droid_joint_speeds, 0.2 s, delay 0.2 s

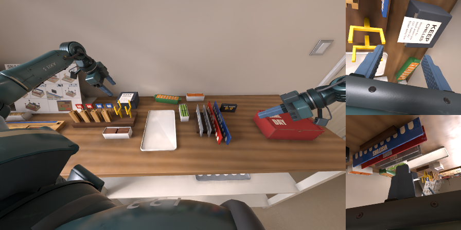R joints 89 34 -87 60 -50 76 -72, 587 -123 177, -4 71 -71, -100 -6 0, 0. L joints 86 88 -74 81 -86 78 -68, 458 583 192, 42 -5 -91, 80 49 34, 66. Torso joints 398. Base. Head 27 40. Camera 105 39 476, 68 35 -64, 45 -89 0

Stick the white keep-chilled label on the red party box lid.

[0.00, 0.00, 0.00, 0.02, 0.00, -0.01, 0.01, 1.00, 0.00, 0.00, 0.00, 0.00, 0.01, 0.00, -0.01, 0.40, 0.000, -0.024, 0.070, -0.05, 0.00, 0.00]
